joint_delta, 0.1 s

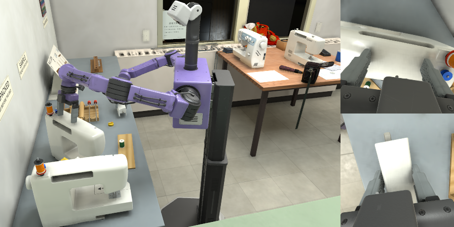R joints 55 77 106 98 73 71 67, 486 -378 61, 14 26 -95, 93 31 22, 52. L joints 113 18 65 66 72 102 -113, 635 146 281, 15 18 -97, 82 -57 2, 94. Torso joints 825. Base. Camera 113 1308 973, 2 -87 -49, -100 -3 2

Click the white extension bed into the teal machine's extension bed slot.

R544535524526554569507490 L500500500501500500500500 B500500500
